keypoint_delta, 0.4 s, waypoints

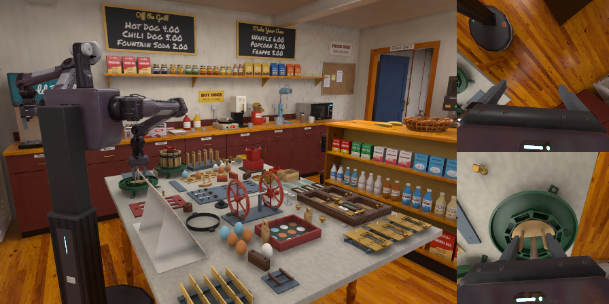R -550 509 1640, -9 98 17, -87 0 -50, 55. L -1154 219 1650, 0 100 0, -96 0 27, 110. Base. Camera 621, 0 22 98, 100 1 0

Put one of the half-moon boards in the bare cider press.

R500506501512499507486499492 L500500500 B500500500
